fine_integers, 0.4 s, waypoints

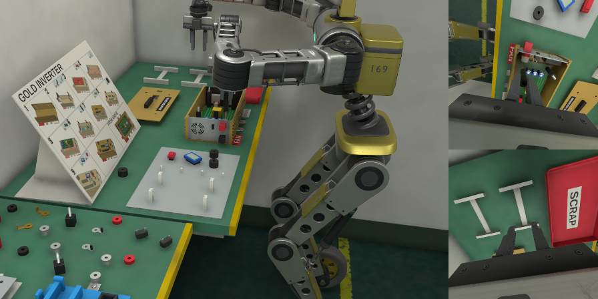R 518 -382 136, 0 0 -100, -100 5 1, 33. L 357 71 135, 1 0 -100, 100 -5 1, 13. Base. Camera 209 1457 710, 9 -87 -48, -99 -12 3
51779,-38176,13586,21674,-22739,-107,3332,35664,7064,13487,22709,21646,52,1317,0,0,0

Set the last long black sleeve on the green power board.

51767,-38169,13563,21586,-22828,-22,3332,35667,7075,12052,22737,21657,106,0,85,0,0
